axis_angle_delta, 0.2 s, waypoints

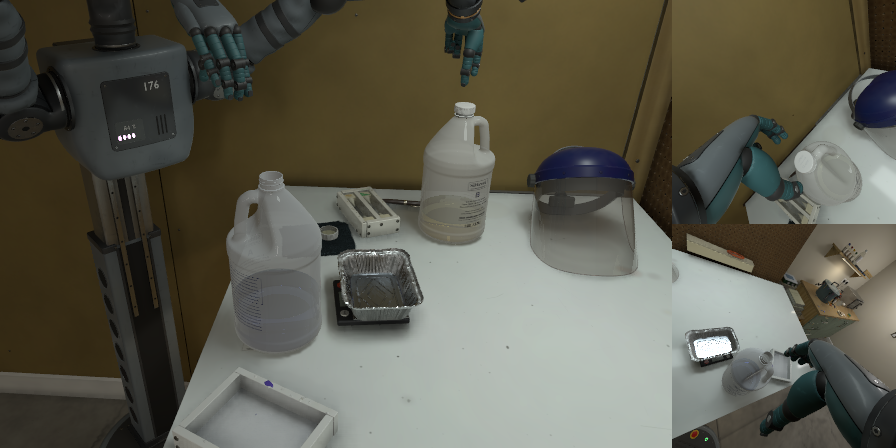R 319 57 420, 0 0 -100, 100 0 0, 96, tips 15 -12 123, 21 106 124, 4 106 125, -13 107 122, -28 104 102. L 394 575 365, 0 0 -100, 49 -87 0, 69, tips 15 -5 125, 24 -89 126, 6 -88 125, -10 -40 66, -21 -39 60. Camera 1076 -379 643, -66 58 -48, 66 75 1

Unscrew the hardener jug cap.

right position: -0.1 0.0 0.0; rotation: 0.65 -0.73 0.19 0.1
left position: 0.4 -1.0 -3.0; rotation: -0.35 -0.14 -0.92 0.9; gripper: 5.9; thumb: 0.0 -0.9 0.0; index: 0.0 0.3 0.0; middle: 0.0 0.6 0.0; ring: 0.0 -0.1 -0.1; little: 0.0 0.0 0.0
